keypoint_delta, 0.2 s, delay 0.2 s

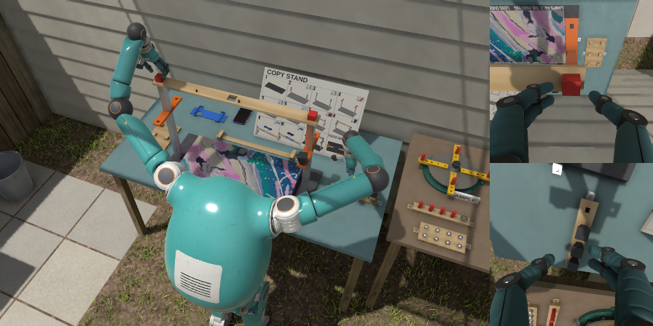R 411 1469 1194, 13 99 -2, 14 0 99, 50, tips 0 -34 145, 12 33 147, -12 33 147. L -424 1076 1480, 11 96 24, -90 0 44, 52, tips 0 35 146, 12 -35 147, -12 -34 147. Base. Camera 2346, -3 75 66, 100 4 0

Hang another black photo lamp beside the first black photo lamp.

R509555535483501505511500488t500501500i500500500m500500500 L500500500495500501503500497t500500500i500499500m500500500 B500500500
